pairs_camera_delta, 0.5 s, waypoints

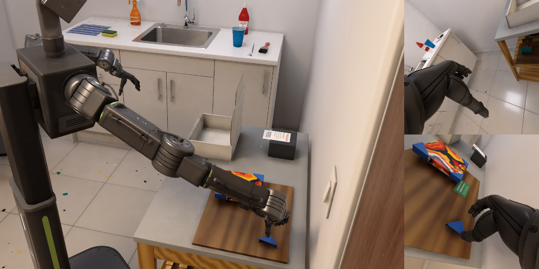R 214 290 1211, -2 86 51, 45 -45 77, 44, tips 13 11 105, 20 68 105, 5 68 105, -8 34 56, -18 33 50. L -349 -208 1873, -2 86 51, -80 29 -52, 81, tips 13 10 103, 18 -89 104, 3 -90 105, -11 -90 102, -24 -88 86. Base. Camera 1763, 2 -86 -51

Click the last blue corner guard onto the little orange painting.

R: position x=+0 y=+21 z=+13 grip=-1 thumb thumb_x=+0 thumb_y=+0 thumb_z=+0 index index_x=+0 index_y=+0 index_z=+0 middle middle_x=+0 middle_y=+0 middle_z=+0 ring ring_x=+0 ring_y=+0 ring_z=+0 little little_x=+0 little_y=+0 little_z=+0 | L: position x=+0 y=+17 z=+11 rotation rx=+0.0 ry=+0.0 rz=-0.1 | base forward=+0 left=+0 turn_left=+0.0
